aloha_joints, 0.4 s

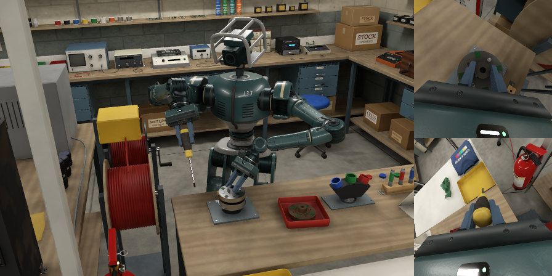R joints 105 13 -77 56 -96 71 -144, 674 -25 400, 57 36 -74, 24 -93 -27, 29. L joints 81 49 -99 124 -140 48 55, 472 79 116, 56 -43 -71, -61 -79 -1, 33. Torso joints 460. Base. Camera 1789 441 962, -86 -30 -42, -32 95 -3
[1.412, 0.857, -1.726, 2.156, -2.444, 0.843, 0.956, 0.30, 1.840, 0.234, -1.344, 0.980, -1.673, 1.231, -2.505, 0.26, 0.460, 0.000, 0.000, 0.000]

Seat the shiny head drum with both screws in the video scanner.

[1.407, 0.851, -1.758, 2.146, -2.485, 0.821, 0.984, 0.00, 1.842, 0.233, -1.343, 0.979, -1.672, 1.232, -2.506, 0.00, 0.459, 0.000, 0.000, 0.000]
